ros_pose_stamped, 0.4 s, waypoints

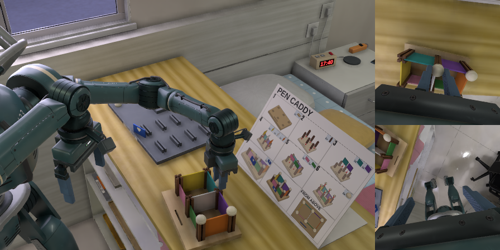R 352 -27 332, 0 0 -100, 0 -100 0, 110. L 568 278 123, 0 1 -100, 67 -74 0, 25. Base. Camera 799 -563 980, -29 74 -60, 93 37 1
right_pose: {position: {x: 0.3516, y: -0.0274, z: 0.3318}, orientation: {x: -1.000, y: 0.000, z: 0.000, w: 0.000}}
right_gripper: {position: 0.1100}
left_pose: {position: {x: 0.5677, y: 0.2782, z: 0.1234}, orientation: {x: -0.933, y: -0.361, z: -0.004, w: 0.003}}
left_gripper: {position: 0.0252}
base: {forward: 0.0000, left: 0.0000, turn_left: 0.000}

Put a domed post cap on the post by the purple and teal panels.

right_pose: {position: {x: 0.3515, y: -0.0273, z: 0.3318}, orientation: {x: -1.000, y: 0.000, z: 0.000, w: 0.000}}
left_pose: {position: {x: 0.5646, y: 0.2759, z: 0.1157}, orientation: {x: -0.932, y: -0.361, z: 0.015, w: -0.009}}
left_gripper: {position: 0.0000}
base: {forward: -0.0001, left: 0.0000, turn_left: 0.000}
